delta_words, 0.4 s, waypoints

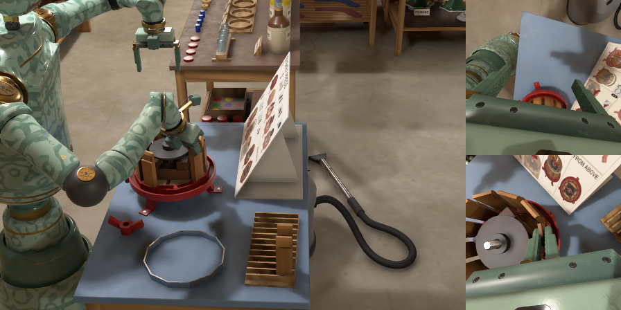R -146 945 1536, 31 85 43, 82 -1 -57, 8. L -265 859 1882, 0 100 0, 100 0 -7, 110. Base. Camera 1915, -2 53 85, 100 4 0

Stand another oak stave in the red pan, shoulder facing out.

R right 0 tipaway 0 open 16 L right 0 tipaway 0 B500500500
